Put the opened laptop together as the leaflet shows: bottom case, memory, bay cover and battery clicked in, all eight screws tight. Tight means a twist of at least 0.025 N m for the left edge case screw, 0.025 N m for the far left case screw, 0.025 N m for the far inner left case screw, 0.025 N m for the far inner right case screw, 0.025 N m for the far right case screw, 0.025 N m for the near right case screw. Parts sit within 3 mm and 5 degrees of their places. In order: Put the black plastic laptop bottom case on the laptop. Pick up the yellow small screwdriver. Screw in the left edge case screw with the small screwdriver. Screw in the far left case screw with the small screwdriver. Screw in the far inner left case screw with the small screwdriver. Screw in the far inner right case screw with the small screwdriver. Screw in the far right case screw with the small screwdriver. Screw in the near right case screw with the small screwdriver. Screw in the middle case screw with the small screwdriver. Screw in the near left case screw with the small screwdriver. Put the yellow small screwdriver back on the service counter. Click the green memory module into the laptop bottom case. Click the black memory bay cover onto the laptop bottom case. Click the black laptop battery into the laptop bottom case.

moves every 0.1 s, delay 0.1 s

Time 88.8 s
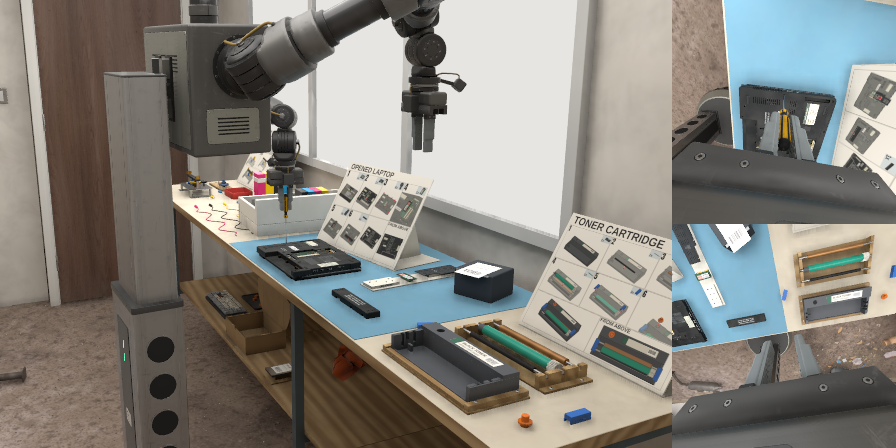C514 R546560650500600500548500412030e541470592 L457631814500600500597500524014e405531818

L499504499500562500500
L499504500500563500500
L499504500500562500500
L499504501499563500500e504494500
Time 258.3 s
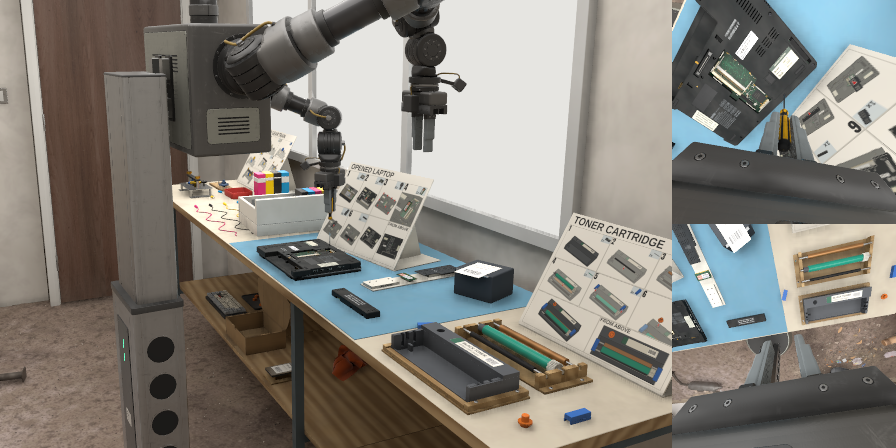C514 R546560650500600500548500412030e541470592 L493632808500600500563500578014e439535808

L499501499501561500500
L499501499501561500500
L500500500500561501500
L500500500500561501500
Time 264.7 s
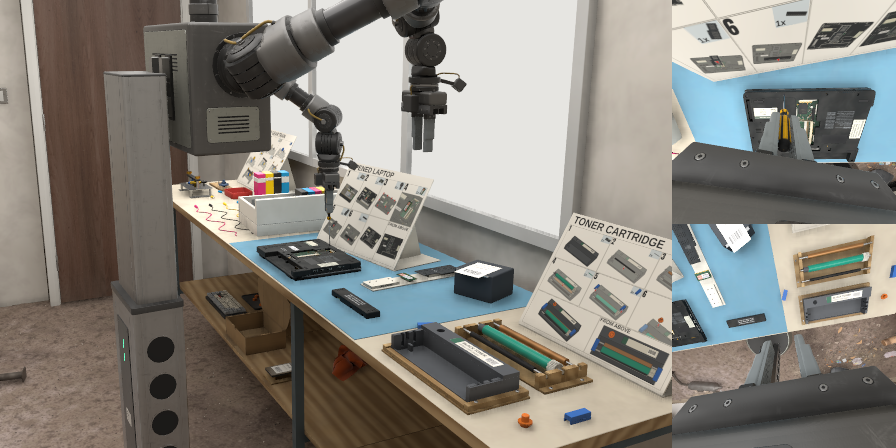C514 R546560650500600500548500412030e541470593 L492632808500600500510500400014e444523807

L500502501500560500500e502501500
L500502500500561500500e501502500
L501502500500557500500e500504500
L502501500499537501500
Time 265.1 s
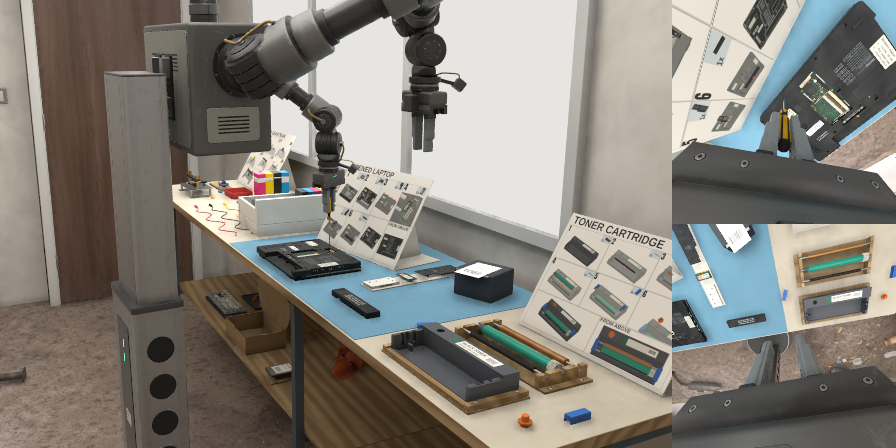C514 R546560650500600500548500412030e541470592 L492632809500600501432501427014e444522807

hold
L500502500499503500500
hold
hold
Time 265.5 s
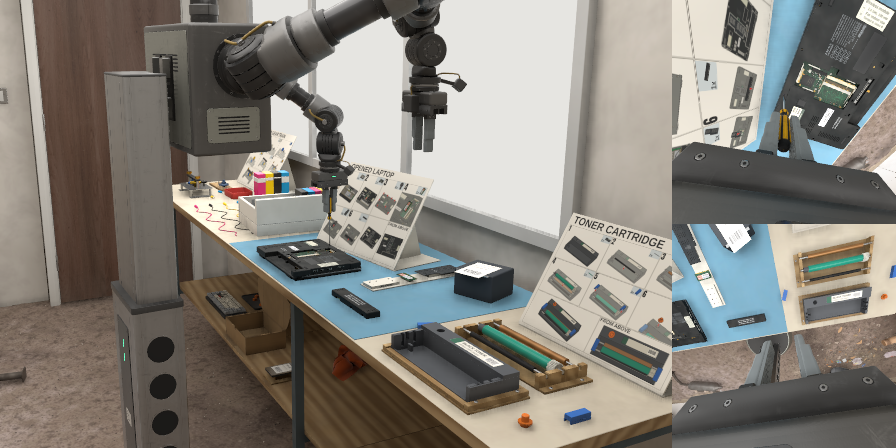C514 R546560650500600500548500412030e541470592 L492632809500600500417500445014e445523807

L500499500
L500498499500495500500
L500497499500476500500
L500498499500454500500
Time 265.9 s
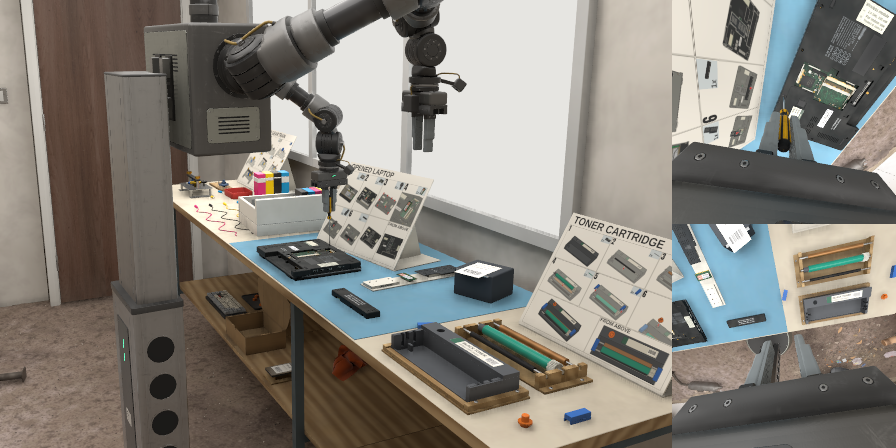C514 R546560650500600500548500412030e541470592 L492631809500600500420500440014e444523807

L500499499500441500500
L499500499500439500500
L499500500500439500500
L500500500500438500500
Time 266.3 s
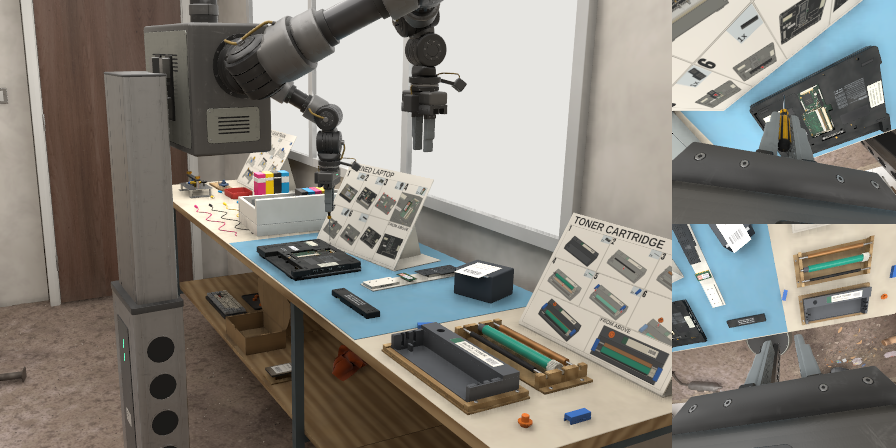C514 R546560650500600500548500412030e541470592 L492631808500600500486500401014e442527808

L501500499500439500500
L500500499500439500500
L500500499500439500500
L500500499500439500500
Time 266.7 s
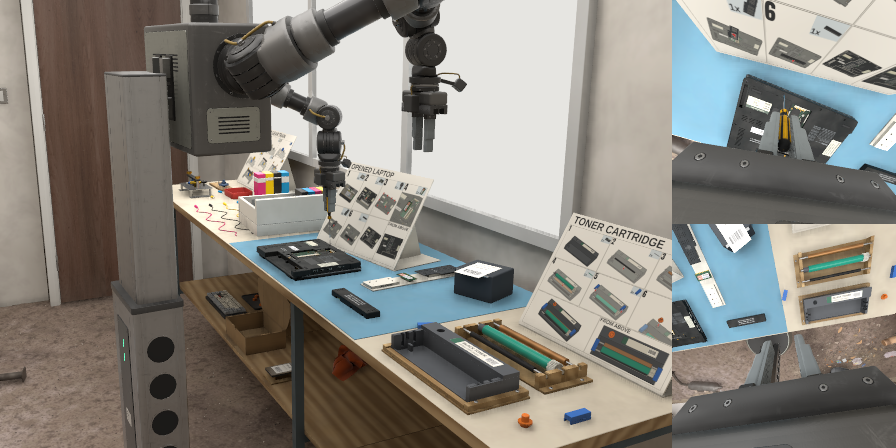C514 R546560650500600500548500412030e541470592 L492631808500600500566500425014e439532808

L501500500500439500500
L501500500500439500500
L501500500500439500500e499507499
L500500500500439500500
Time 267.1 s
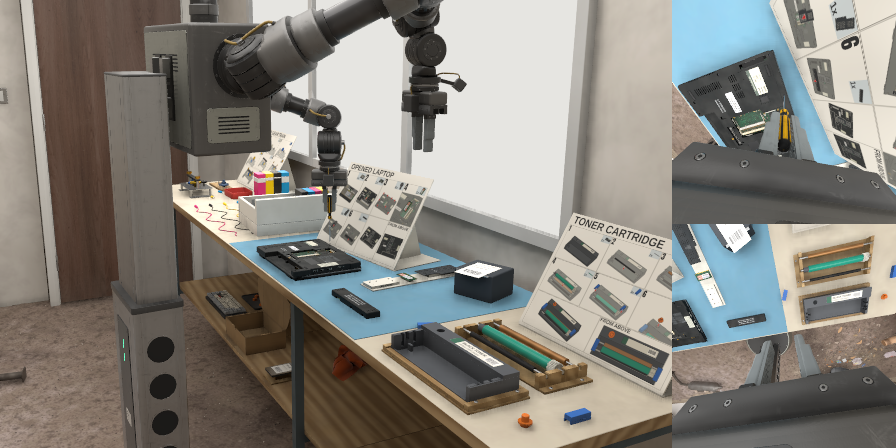C514 R546560650500600500548500412030e541470592 L493631808500600500600500501014e437537808

L500500500500439500500
L500500500500439500500e500506498
L501500500500439500500
L501500500500440500500e502500499
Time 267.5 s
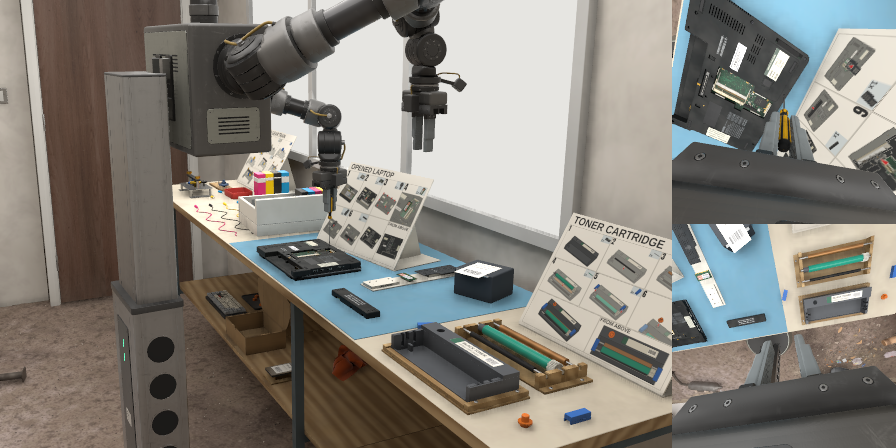C514 R546560650500600500548500412030e541470592 L493631808500600500565500576014e437540807

L500500500500439500500
L501500501500439500500e501498500
L500501502499439500500
L500500501500443500500e501497500
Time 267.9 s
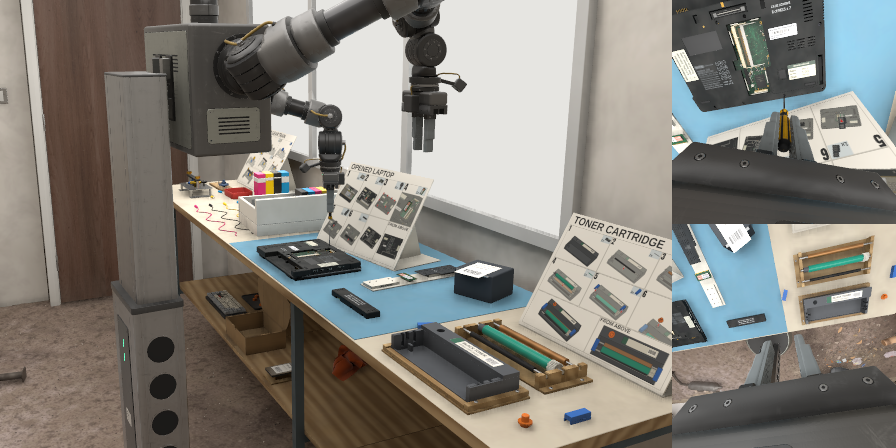C514 R546560650500600500548500412030e541470592 L493631809500600501485499599014e437541807

L499502500500463500500
L500503500500489500500
L500503499500521500500
L500502499500546500500e502492501
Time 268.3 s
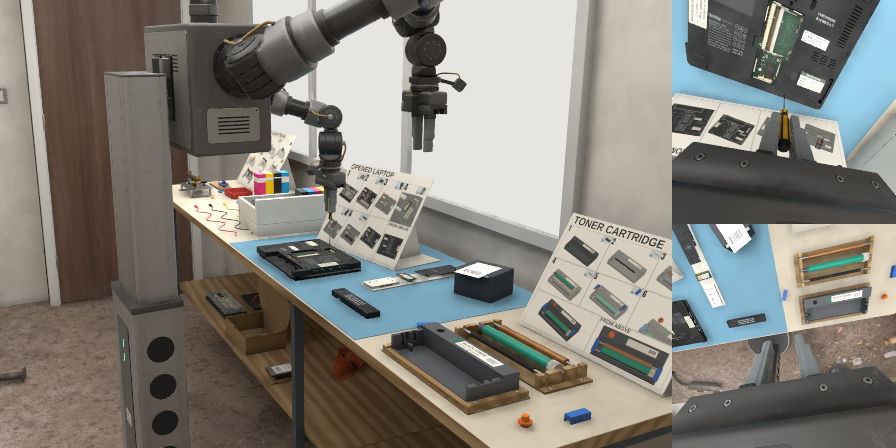C514 R546560650500600500548500412030e541470592 L493632809500600500448500586014e437540807

L499503499500558500500
L499503500499562500500
L499503499500563500500
L499503499500563500500
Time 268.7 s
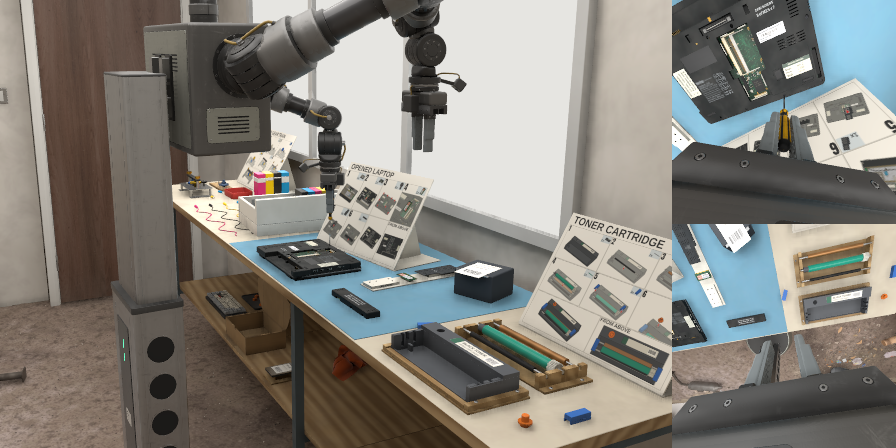C514 R546560650500600500548500412030e541470592 L493632808500600500524500597014e438537807

L500503499500563501500
L500502499500562501500
L499503500500562500500e506488500
L499503499500562500500
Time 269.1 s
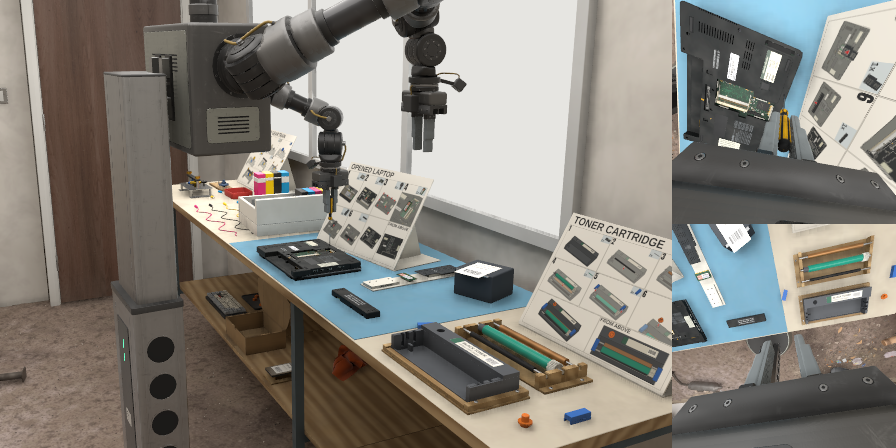C514 R546560650500600500548500412030e541470592 L493632808500600500589500545014e440533807

L499503500500561500500
L499503500500562500500
L499503500500563500500
L499503500500563500500
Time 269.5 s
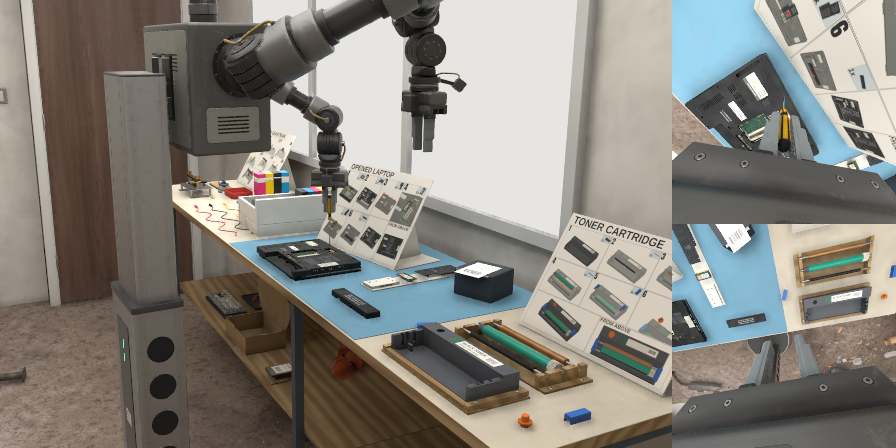C514 R546560650500600500548500412030e541470592 L492632808500600500593500462014e442528807

L499503500500562500500e507487498
L499502500500562500500e504491499
L500503500500562500500e501496499
L500503501499562500500e499501500
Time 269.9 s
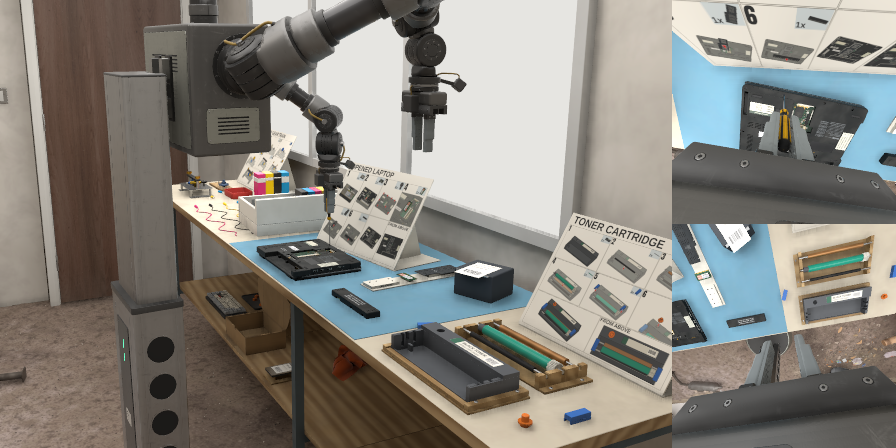C514 R546560650500600500548500412030e541470592 L492632808500600501532501405014e444523807

L500502501499562500500e499503501
L500503501499562500500
L501503501499562500500e501501499
L500503500500559500500
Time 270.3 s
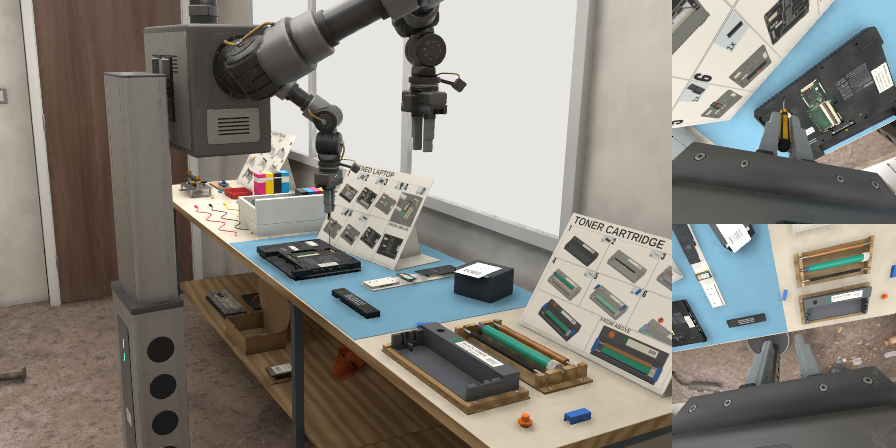C514 R546560650500600500548500412030e541470592 L492632809500600500450500414014e445523807

L500502499500539500500
hold
L500502500499504500500
hold
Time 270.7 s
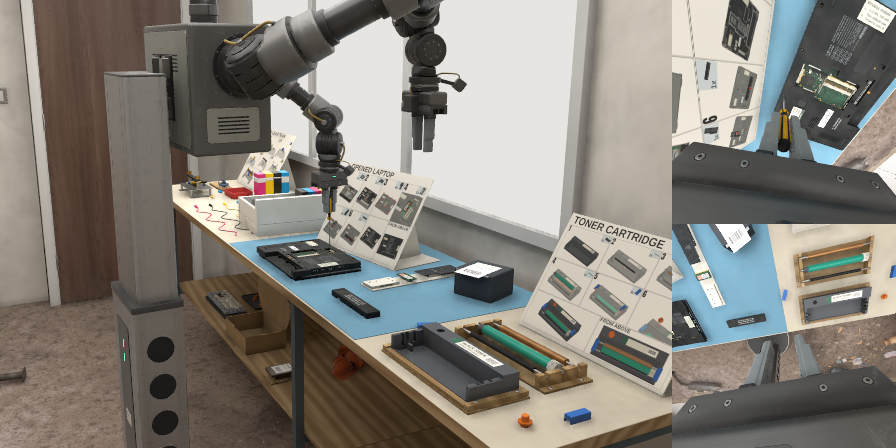C514 R546560650500600500548500412030e541470592 L492632809500600501417500444014e445522806

hold
hold
hold
L500500500
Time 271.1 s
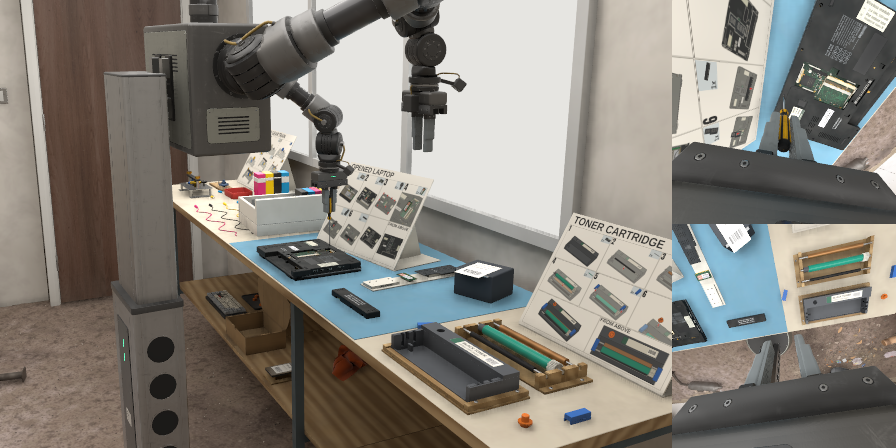C514 R546560650500600500548500412030e541470592 L492632809500600501417500444014e445522807

L500498499500496500500
L500497500499476500500
L500498499500455500500
L499500499500443500500
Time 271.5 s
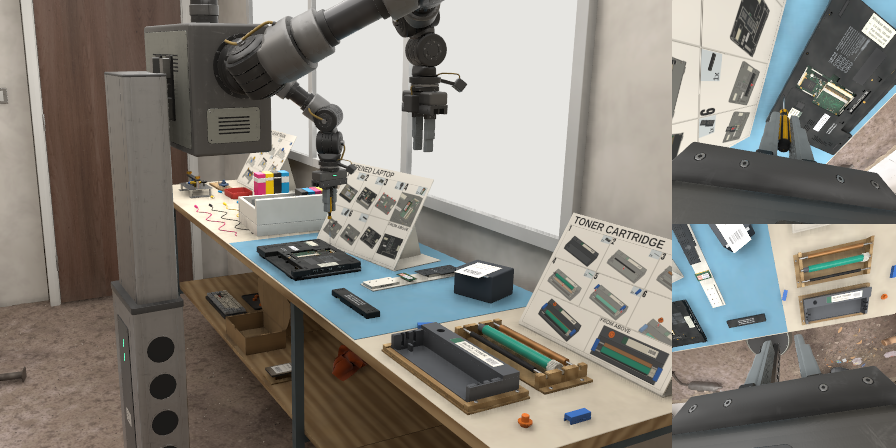C514 R546560650500600500548500412030e541470592 L492631809500600500431500428014e445522807

L499500499500439500500
L499500500500438500500
L500500499500439500500
L500500499500439500500
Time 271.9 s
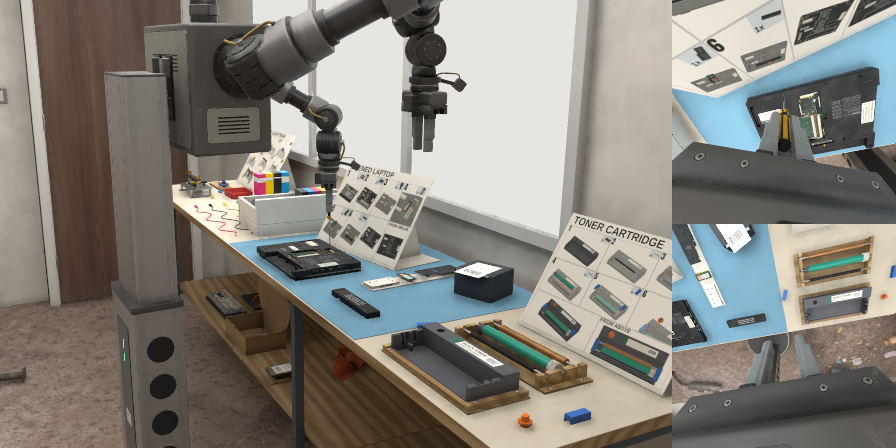C514 R546560650500600500548500412030e541470592 L492631808500600500508500400014e441527808

L500500499500439500500
L501500499500439500500
L501500499500438500500
L500500500500439500500
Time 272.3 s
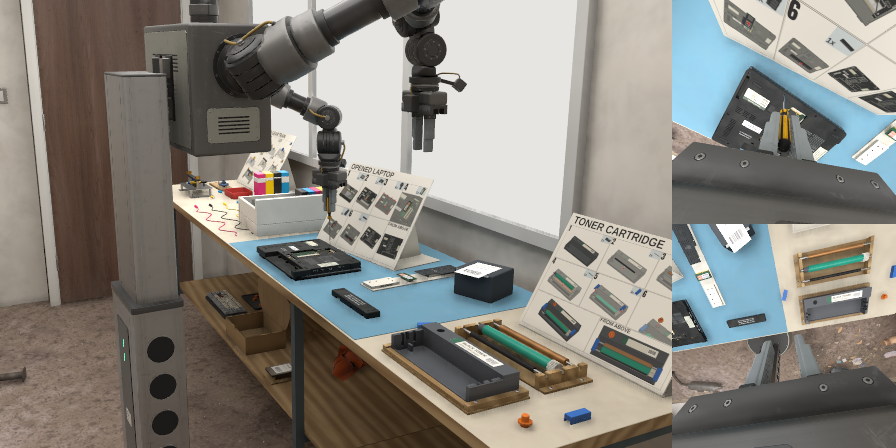C514 R546560650500600500548500412030e541470592 L492631808500600500581500441014e439533808

L500500500500440500500
L501500500500439500500
L501500500500438500500
L501500500500438500500e500507498
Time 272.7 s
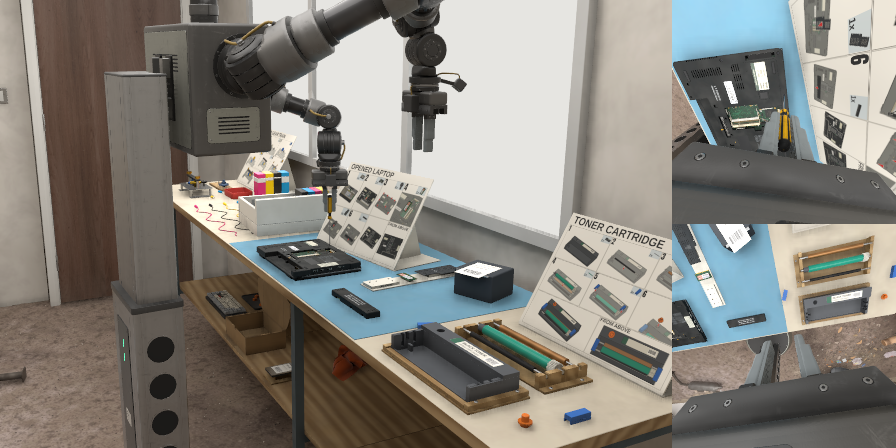C514 R546560650500600500548500412030e541470592 L493631808500600500598500522014e437538808

L500500500500439500500
L501500500500440500500e501502499
L501500500500439500500
L501500500500439500500e502500499
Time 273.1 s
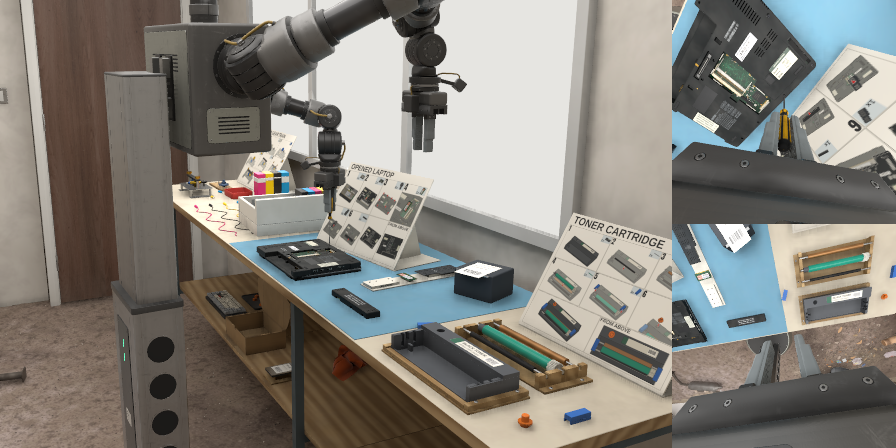C514 R546560650500600500548500412030e541470592 L493631808500600500547500588014e437540807

L499501501499439500500
L500500501500440500500e500498500
L499500501500443500500
L500502500500463500500
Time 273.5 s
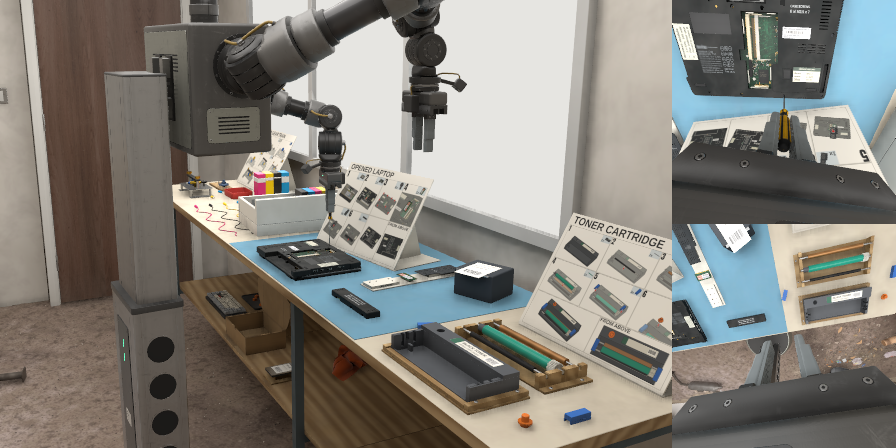C514 R546560650500600500548500412030e541470592 L493631809500600500465500594014e437541807

L500504500500488500500
L500503500500521500500
L500502499500546500500e502491502
L499502499500559500500
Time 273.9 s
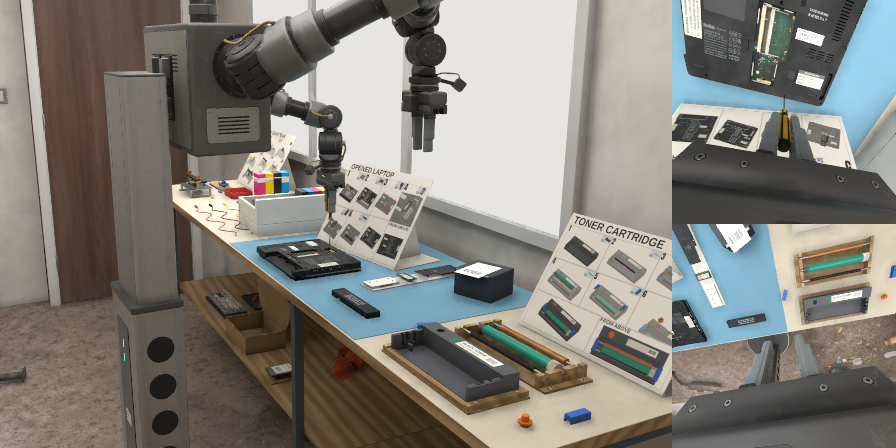C514 R546560650500600500548500412030e541470592 L493632809500600500462500593014e437541807

L499502499500562500500
L499503499500562500500
L500503499500562501500
L500503499500562501500
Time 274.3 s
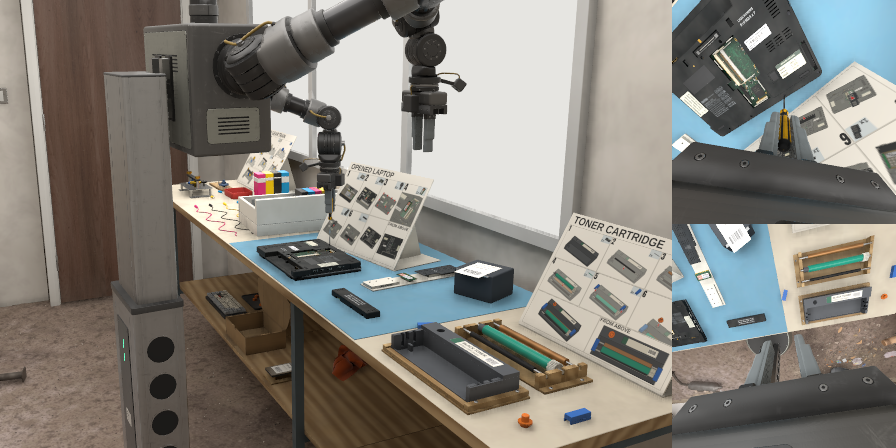C514 R546560650500600500548500412030e541470592 L493632808501600500545499590014e438537808

L500503499500562501500
L499503499500562500500
L499503499500562500500
L499503501499562500500
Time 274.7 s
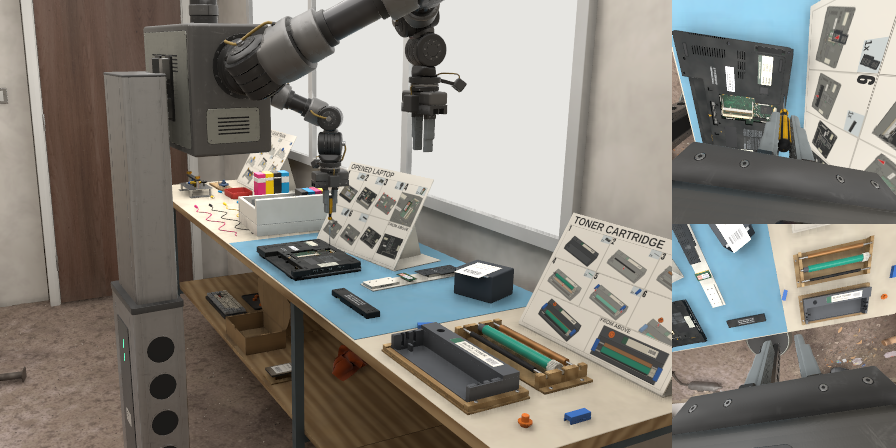C514 R546560650500600500548500412030e541470592 L493632808500600501597500525014e440533808

L499503501499562500500e504487500
L499503500500562500500
L499503500500562500500
L499503500500562500500
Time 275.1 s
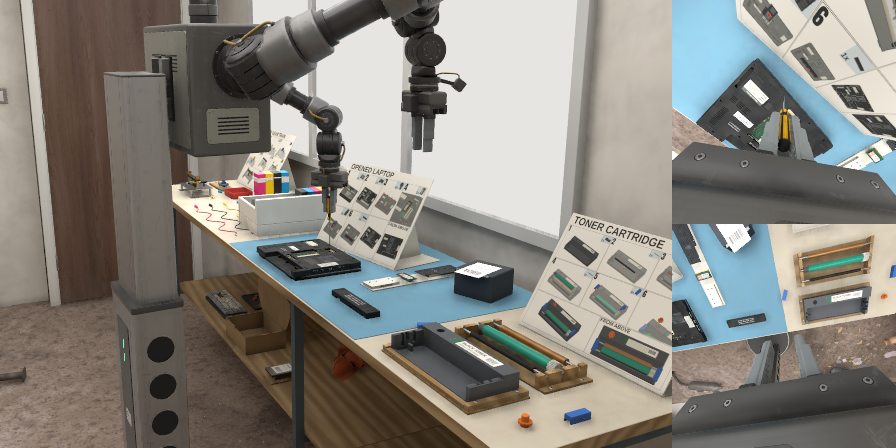C514 R546560650500600500548500412030e541470592 L492632808500600501582500443014e442528808

L499503500500563500500
L500503500500562500500
L500502502499561500500
L500503501499562500500e501500500
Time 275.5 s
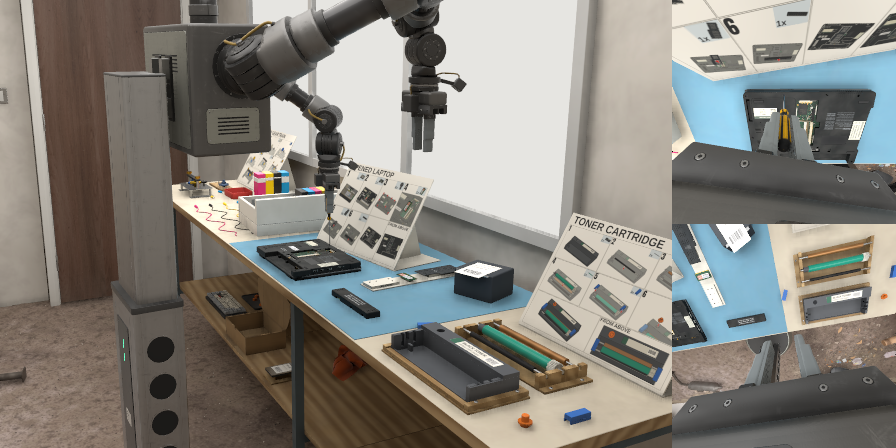C514 R546560650500600500548500412030e541470592 L492632808500600501511501401014e444524807

L500503500500562500500
L500503500500562500500e499504500
L500503501499558500500e500504500
L500503501499538500500
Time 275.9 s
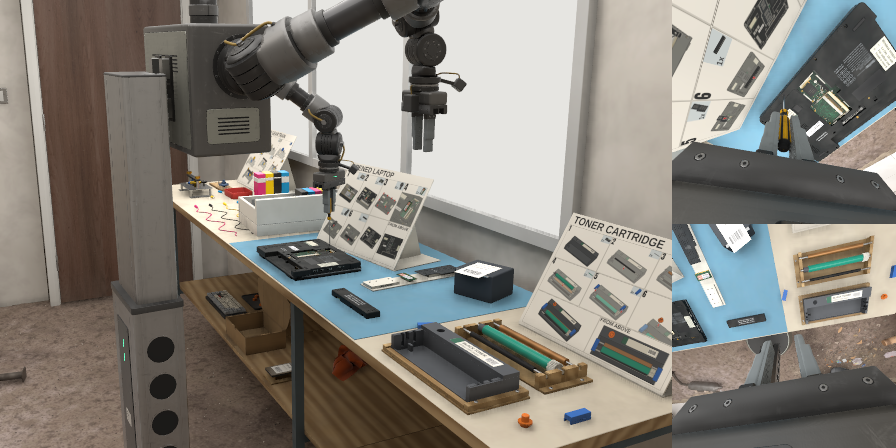C514 R546560650500600500548500412030e541470592 L492632809500600501432501427014e445523807

hold
L500503499500504500500
hold
hold
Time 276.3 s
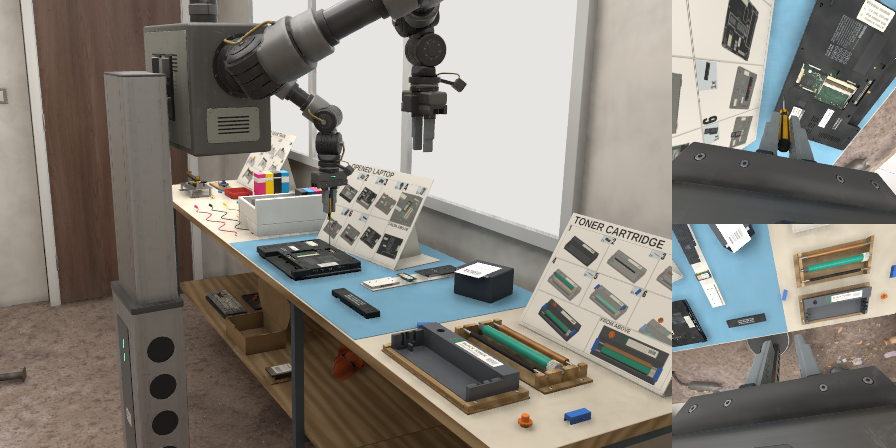C514 R546560650500600500548500412030e541470592 L492632809500600501417501444014e445523807

hold
hold
L500500500
L500498500499496500500
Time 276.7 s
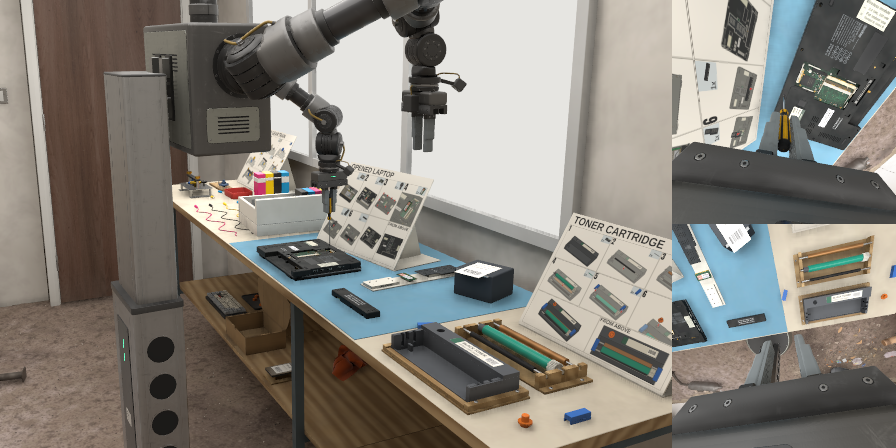C514 R546560650500600500548500412030e541470592 L492632809500600501417501445014e445523807

L500497500499476500500
L500498499500454500500
L499499499500441500500
L499500499500440500500
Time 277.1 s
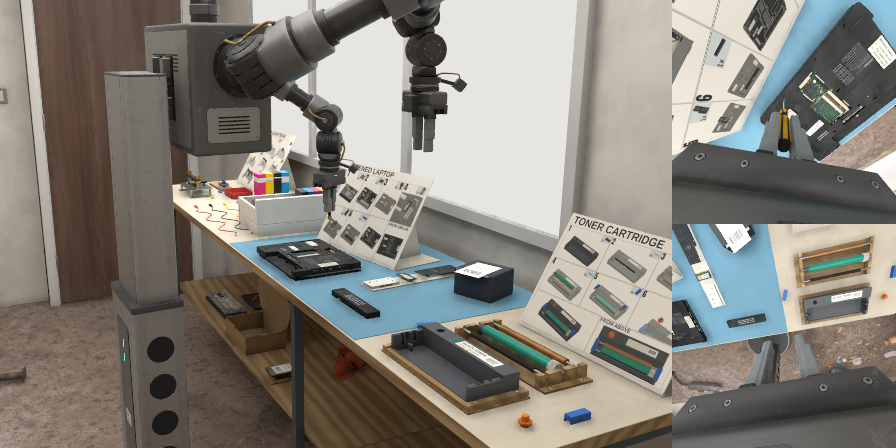C514 R546560650500600500548500412030e541470592 L492631809500600500447500415014e443524807

L499500499500440500500
L500500499500440500500
L500500500500438500500
L500500499500439500500
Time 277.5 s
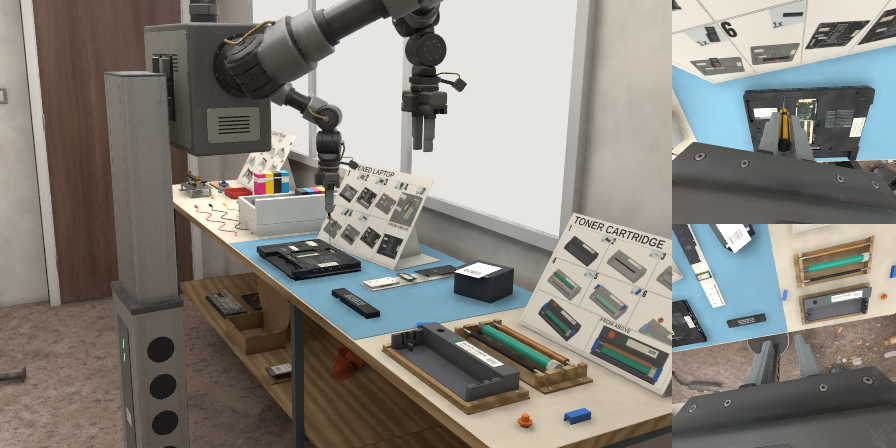C514 R546560650500600500548500412030e541470592 L492631808500600500529500404014e440530808

L500500499500439500500
L501500499500440500500
L501500500500439500500
L501500500500439500500
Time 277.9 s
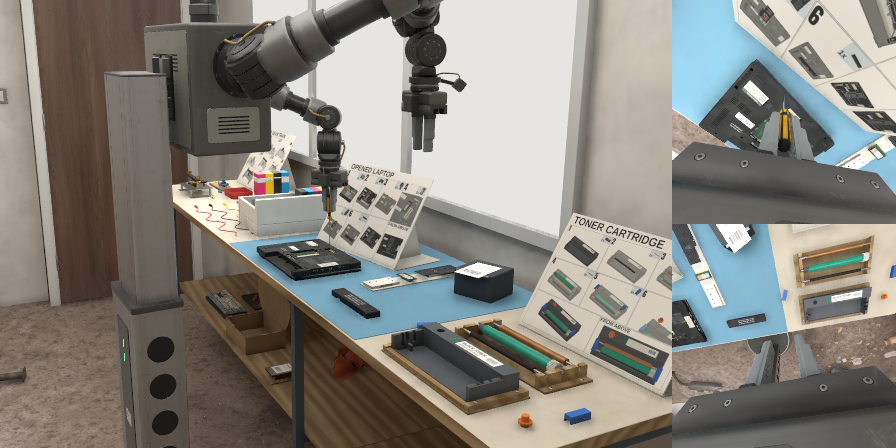C514 R546560650500600500548500412030e541470592 L492631808500600500591500459014e438535808

L501500500500439500500
L501500500500439500500e499508498
L501500500500438500500
L501500500500438500500e500504499
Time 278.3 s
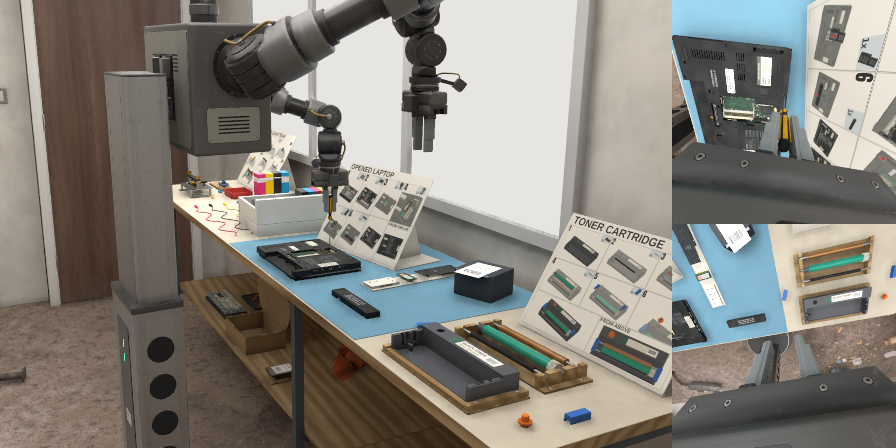C514 R546560650500600500548500412030e541470592 L493631808500600500591500542014e437539807

L500500500500438500500
L500500500500439500500e500500500
L500500500500440500500e499498500
L501500501500439500500e501499499
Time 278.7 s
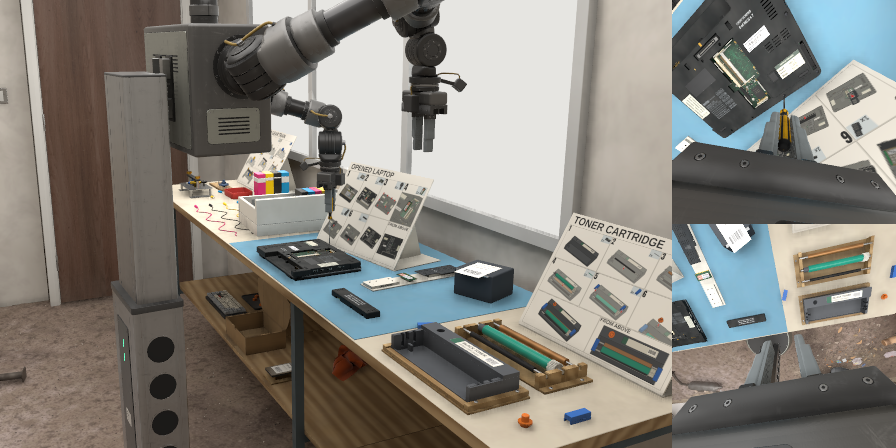C514 R546560650500600500548500412030e541470592 L493631808500600501527500596014e437541807

L500500501500440500500e501501499
L500501501500443500500e499498500
L499502500500462499500
L500503500500489500500
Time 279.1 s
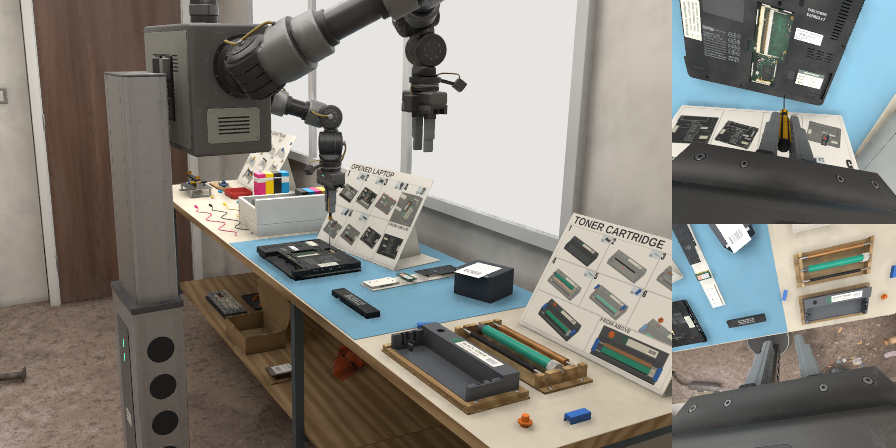C514 R546560650500600500548500412030e541470592 L493632809500600501449499586014e437541807

L499503499500521500500
L499503499500546500500e503490502
L499503500499559500500
L500503499500561501500
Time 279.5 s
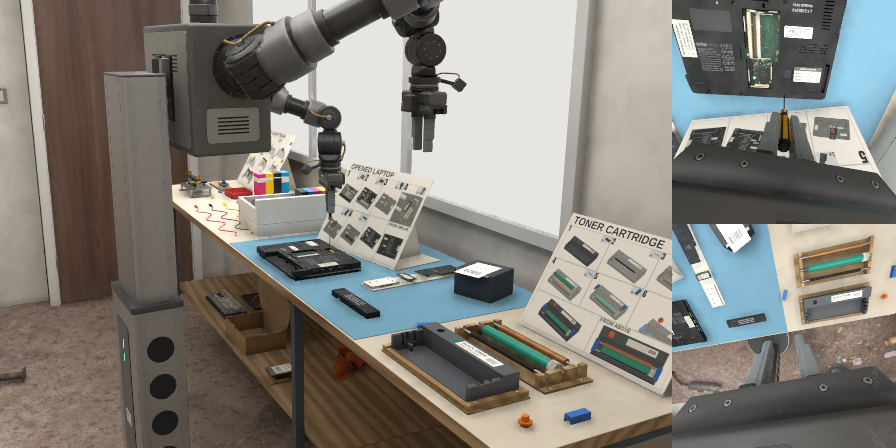C514 R546560650500600500548500412030e541470592 L493632808501600501482500598014e438539807

L500503499500562501500
L500503499500563501500
L499503499500563500500
L499503499500562500500
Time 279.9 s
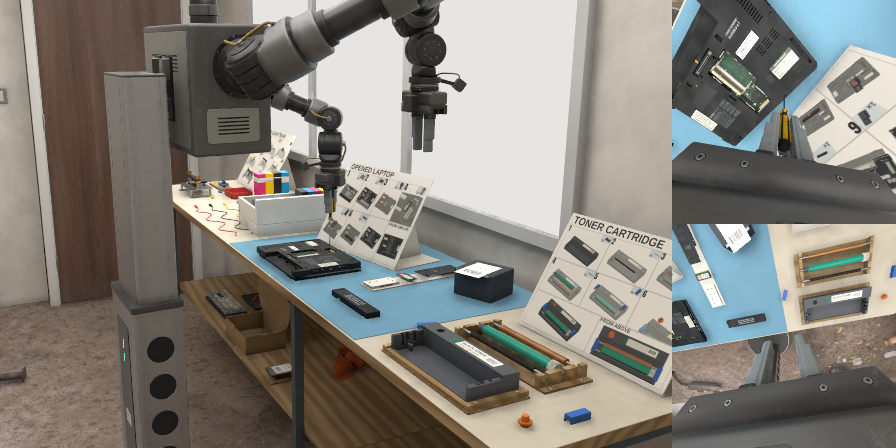C514 R546560650500600500548500412030e541470592 L493632808500600500562500578014e440535807

L499503500500563500500
L499503500500562500500
L499503500500562500500
L499503500500562500500
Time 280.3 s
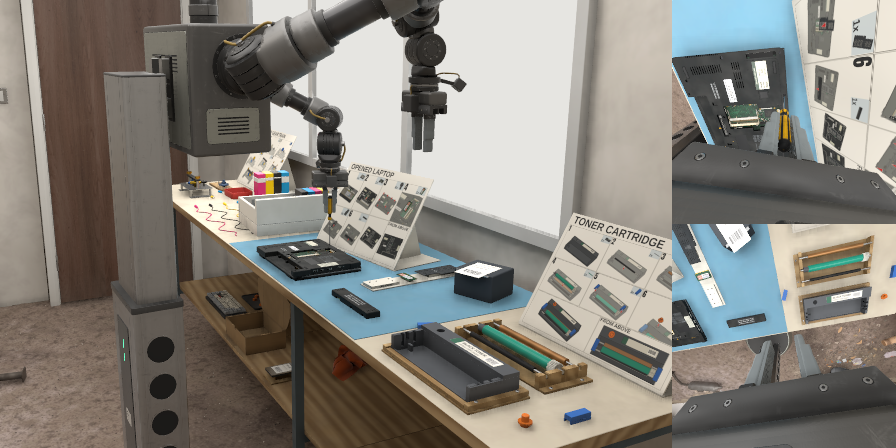C514 R546560650500600500548500412030e541470592 L493632808500600500600500504014e441531808

L499503500500562500500e505488499
L499503500500562500500
L499503500500562500500
L500503500500562500500
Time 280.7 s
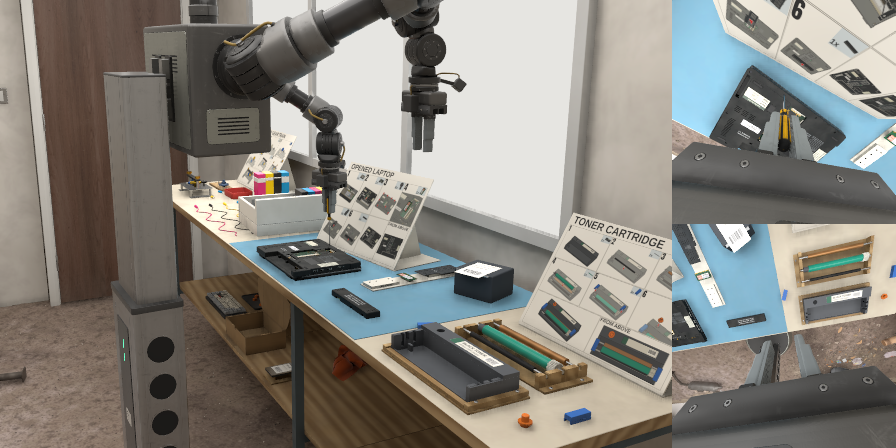C514 R546560650500600500548500412030e541470592 L492632808500600501569501427014e443526807

L500503501499563500500e503498499
L500503501499563500500
L500503501499563500500e499502500
L500503500500562500500e499502500
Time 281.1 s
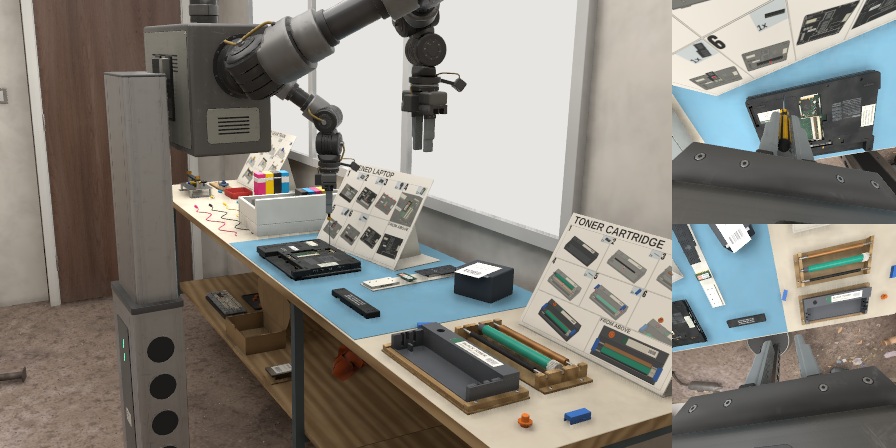C514 R546560650500600500548500412030e541470592 L492632809500600500490500401014e445523807

L500503500500563500500e500503500
L501503501499558500500
L500503501499539500500e502499499
hold
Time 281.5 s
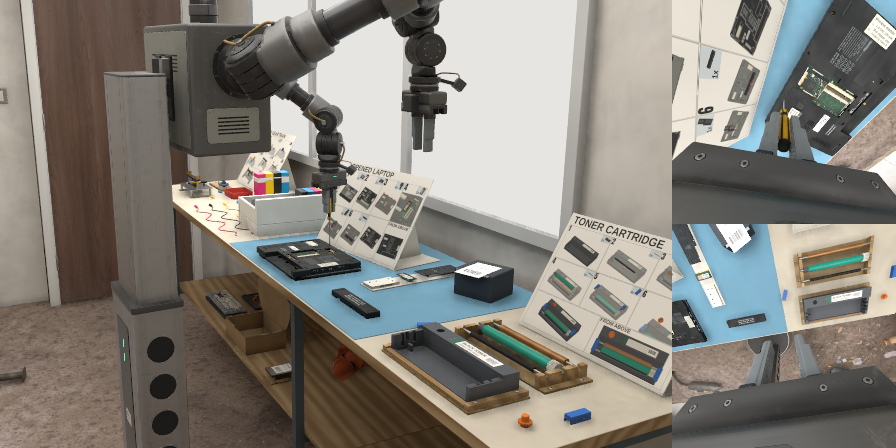C514 R546560650500600500548500412030e541470592 L492632809500600500421500438014e445523807

L500502499500504500500
hold
hold
hold
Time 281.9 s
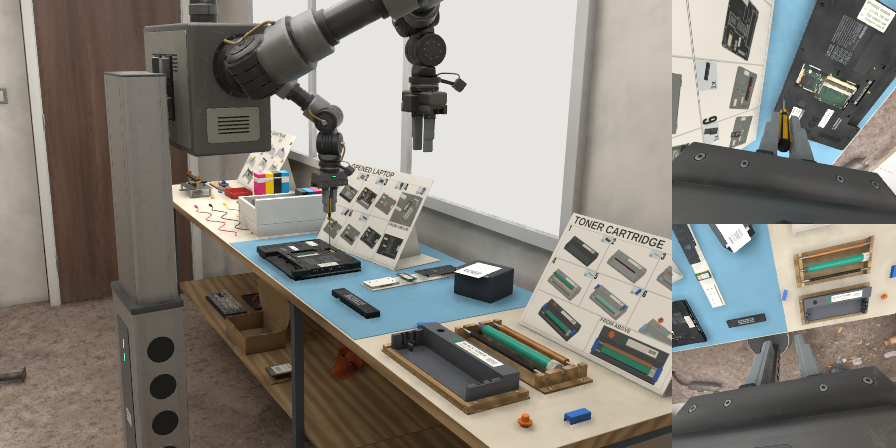C514 R546560650500600500548500412030e541470592 L492632809500600501417500444014e446522806

L500500500
L500498500499497500500
L499497500499477499500
L498498499500455499500
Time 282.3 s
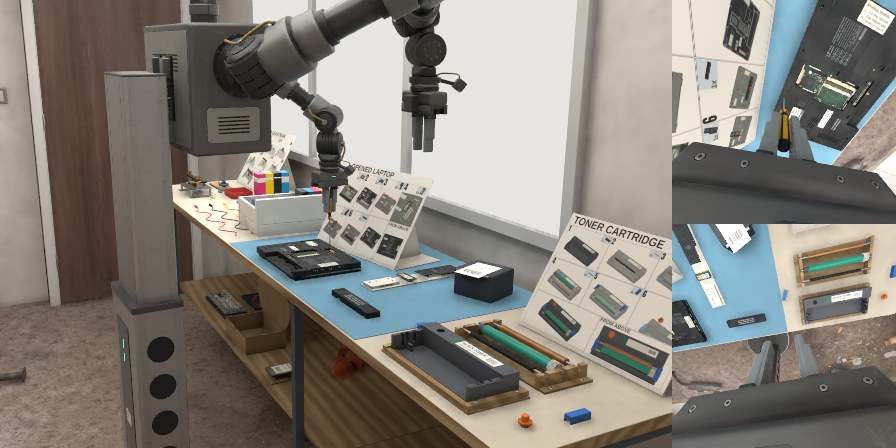C514 R546560650500600500548500412030e541470592 L493631809500600500420500440014e445522806

L499500499500443500500
L499500499500439500500
L500500499500439500500
L501500499500439500500
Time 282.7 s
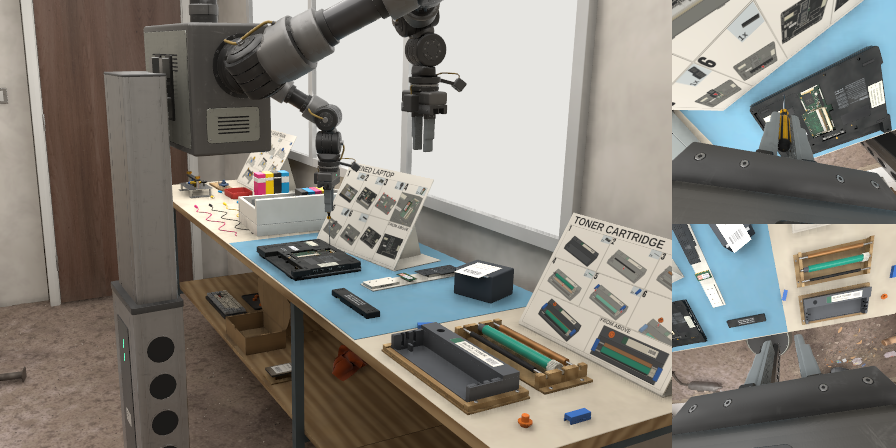C514 R546560650500600500548500412030e541470592 L492631808500600500487500401014e442526808

L501500499500439500500
L500500499500439500500
L500500499500439500500
L501500499500439500500
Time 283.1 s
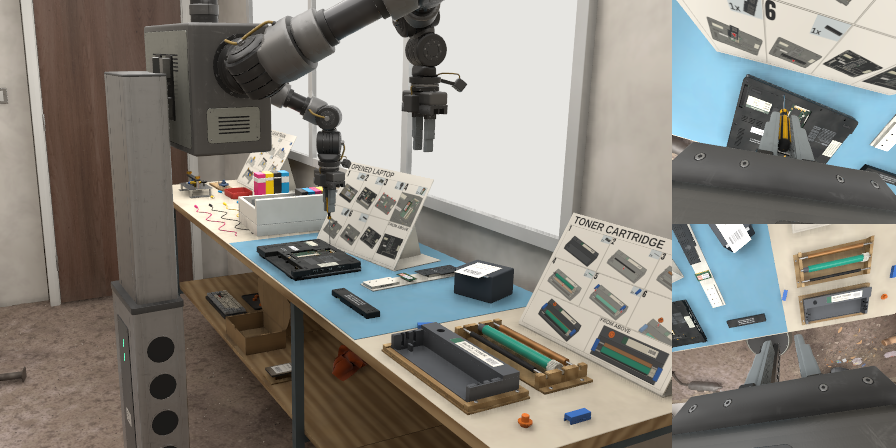C514 R546560650500600500548500412030e541470592 L492631808500600500566500425014e439532808

L501500499500439500500
L501500500500439500500
L501500500500440500500e498507499
L501500500500439500500
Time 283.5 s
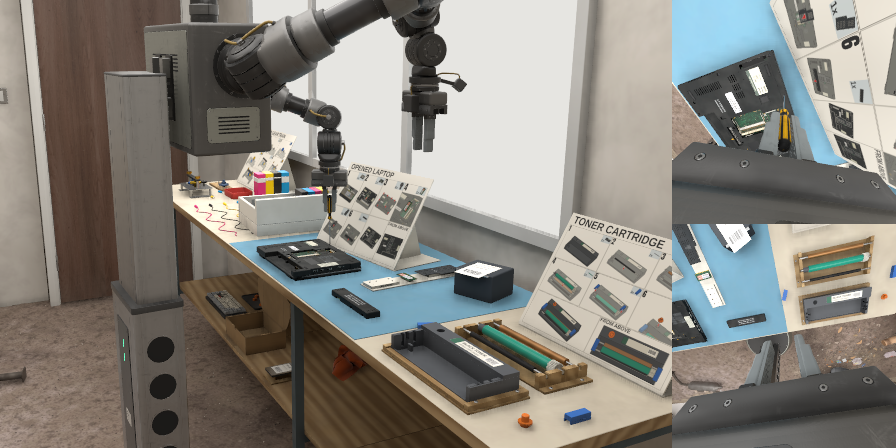C514 R546560650500600500548500412030e541470592 L493631808500600500600500501014e438537808

L501499500500439500500
L500500500500439500500
L500500500500439500500e499503499
L500501501499439500500
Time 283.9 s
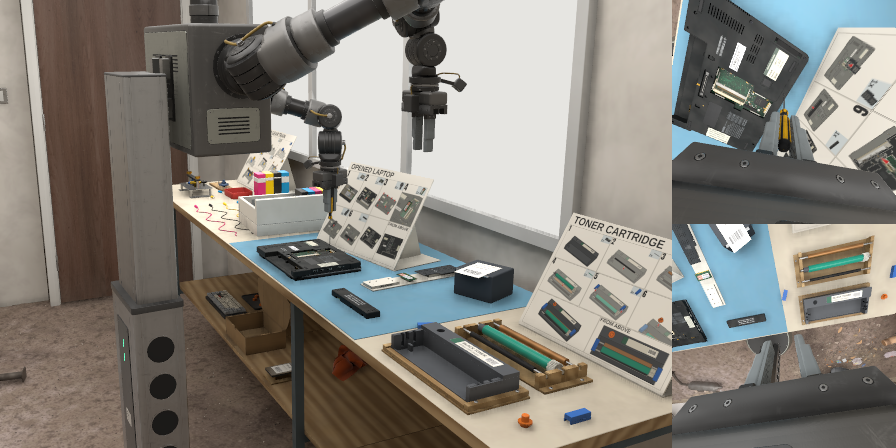C514 R546560650500600500548500412030e541470592 L493631808500600500565500576014e437540807

L501500501500440500500e502499499
L500501500500440500500
L500500501500439500500e500499500
L499501501500443500500
